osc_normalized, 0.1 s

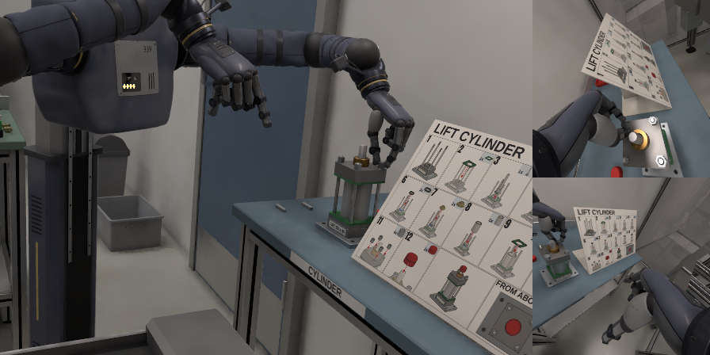R 468 -109 254, 1 26 -97, 100 -5 0, 72, tips 15 -12 123, 15 106 124, 6 44 74, -10 40 66, -21 39 60. L 632 163 168, -2 -11 -99, -99 17 0, 1, tips 16 -36 124, 16 -59 126, 7 -45 63, -10 -43 56, -22 -42 51. Base. Camera 1055 -956 427, -51 82 -26, 84 54 9

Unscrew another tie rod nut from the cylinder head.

[0.000, 0.000, 0.000, 0.000, 0.000, 0.000, -0.49, 0.000, 0.000, 0.000, 0.000, 0.000, 0.000, 0.000, 0.000, 0.000, 0.000, 0.000, 0.000, 0.000, 0.000, 0.000, 0.000, 0.002, 0.009, 0.047, -0.027, -0.241, 0.93, 0.000, 0.007, 0.000, -0.006, -0.010, 0.001, 0.000, 0.000, 0.000, 0.000, 0.000, 0.000, 0.000, 0.000, 0.000, 0.000, 0.000, 0.000]
